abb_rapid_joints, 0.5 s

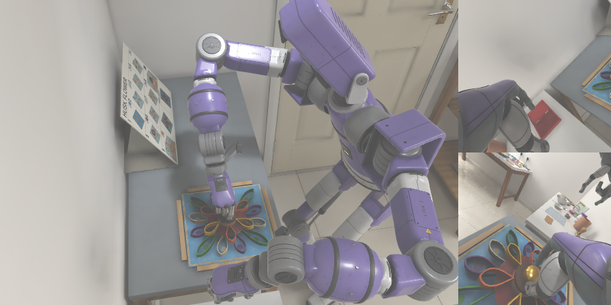R joints 134 35 -125 112 -78 24 166, 448 -15 67, 0 0 -100, 19 98 0, 15, tips 15 26 124, 15 68 125, 6 45 63, -10 43 56. L joints 119 64 -77 94 90 -65 0, 578 283 221, 0 0 -100, -87 50 0, 41, tips 15 -8 124, 15 -85 125, 6 -43 74, -10 -41 66. Torso joints 387. Base. Camera 742 635 1106, -29 -61 -74, -90 43 -1
T_ROB_R: MoveAbsJ [134.2,35.2,-125.1,111.7,-78.3,24.5,166.0], vmax, fine, tool0;
T_ROB_R: g_MoveTo 15.4;
T_ROB_R: Set_thumb [14.6,25.8,124.1];
T_ROB_R: Set_index [15.1,67.7,125.0];
T_ROB_R: Set_middle [6.5,44.7,62.9];
T_ROB_R: Set_ring [-9.9,42.9,55.7];
T_ROB_L: MoveAbsJ [118.8,64.2,-77.0,93.8,90.4,-65.3,-0.4], vmax, fine, tool0;
T_ROB_L: g_MoveTo 40.6;
T_ROB_L: Set_thumb [14.9,-8.5,124.2];
T_ROB_L: Set_index [14.8,-84.8,125.5];
T_ROB_L: Set_middle [6.1,-43.4,74.4];
T_ROB_L: Set_ring [-9.7,-40.6,65.6];
Set_torso [387.3];
Set_base [0.0,0.0,0.0];

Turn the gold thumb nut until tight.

T_ROB_R: MoveAbsJ [122.5,34.7,-109.9,100.1,-58.9,46.1,123.3], vmax, fine, tool0;
T_ROB_R: g_MoveTo 21.3;
T_ROB_R: Set_thumb [14.7,20.9,124.2];
T_ROB_R: Set_index [15.6,72.7,125.1];
T_ROB_R: Set_middle [6.5,44.5,63.9];
T_ROB_R: Set_ring [-9.9,41.9,56.7];
T_ROB_L: MoveAbsJ [118.8,64.2,-76.9,93.8,90.4,-65.2,-0.5], vmax, fine, tool0;
T_ROB_L: g_MoveTo 40.5;
T_ROB_L: Set_thumb [14.9,-8.6,124.2];
T_ROB_L: Set_index [14.8,-84.6,125.5];
T_ROB_L: Set_middle [6.1,-43.4,74.5];
T_ROB_L: Set_ring [-9.6,-40.5,65.5];
